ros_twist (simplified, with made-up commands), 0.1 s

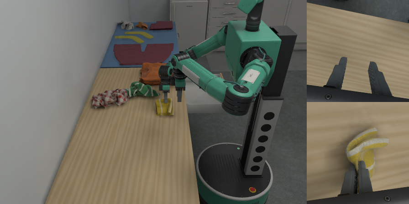R 525 -66 863, 0 26 -97, -4 97 26, 4. L 461 284 1124, 1 -1 -100, -1 100 -1, 38. Base. Camera 548 1454 1896, 3 -82 -57, -100 -2 -3

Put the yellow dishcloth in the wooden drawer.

right_twist: {linear: {x: -0.014, y: -0.051, z: 0.042}, angular: {x: 0.18, y: 0.04, z: 0.00}}
right_gripper: {position: 0.002}
left_twist: {linear: {x: -0.001, y: -0.005, z: 0.001}, angular: {x: 0.00, y: 0.00, z: 0.00}}
left_gripper: {position: 0.038}
cmd_vel: {linear: {x: 0.000, y: 0.000}, angular: {z: 0.00}}
